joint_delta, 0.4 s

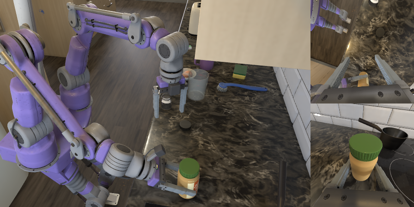R joints 21 8 127 55 38 118, 538 -279 62, 85 18 -49, 21 -98 -1, 61. L joints -31 20 76 -4 83 -29, 443 -96 178, 0 0 -100, 87 49 0, 80. Torso joints 274. Camera 516 -715 724, -15 76 -64, 98 19 0

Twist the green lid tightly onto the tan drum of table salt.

R506543512492490508490 L520479502504497761501
